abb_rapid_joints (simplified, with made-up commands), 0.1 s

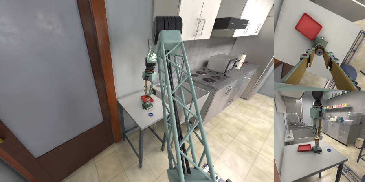R joints 31 46 81 0 53 -138, 804 -463 188, 0 0 -100, -96 -29 0, 37. Torso joints 146. Camera 56 161 780, 73 -47 -51, -54 -84 0
MoveAbsJ [30.9,46.1,80.9,0.1,53.0,-137.6], v10, fine, tool0;
g_MoveTo 36.7;
Set_torso [146.3];

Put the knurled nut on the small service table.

MoveAbsJ [30.9,46.1,81.1,0.0,52.8,-117.3], v20, fine, tool0;
